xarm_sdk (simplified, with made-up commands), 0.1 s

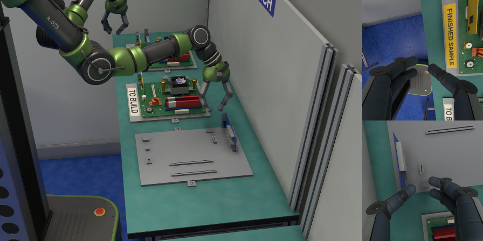R 608 6 108, 0 -34 -94, -99 -14 5, 21, tips 0 -20 145, 12 18 147, -12 18 147. L 209 506 144, -16 11 -98, 98 -7 -17, 17, tips 0 18 145, 12 -16 147, -12 -16 146. Base. Camera 502 -1214 920, 0 81 -58, 100 2 2
right.set_servo_cartesian([608.4, 6.1, 107.9, 177.0, -19.8, -80.9])
right.set_gripper_position(142)
right.move_thumb(0.0, -19.8, 145.3)
right.move_index(11.5, 18.4, 146.6)
right.move_middle(-11.5, 18.5, 146.6)
left.set_servo_cartesian([208.5, 506.2, 144.3, -170.1, -5.4, 85.1])
left.set_gripper_position(111)
left.move_thumb(0.0, 17.6, 145.3)
left.move_index(11.5, -16.4, 147.0)
left.move_middle(-11.5, -15.7, 146.3)
base.move(0.0, 0.0, 0.0)

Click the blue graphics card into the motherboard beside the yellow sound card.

right.set_servo_cartesian([651.4, -37.6, 100.1, 178.4, -19.8, -81.4])
right.set_gripper_position(144)
right.move_thumb(0.0, -19.4, 145.4)
right.move_index(11.5, 17.9, 145.8)
right.move_middle(-11.5, 17.9, 146.0)
left.set_servo_cartesian([208.4, 506.2, 144.3, -170.1, -5.5, 85.1])
left.set_gripper_position(112)
left.move_thumb(0.0, 17.3, 145.2)
left.move_index(11.5, -16.9, 147.0)
left.move_middle(-11.5, -15.8, 146.3)
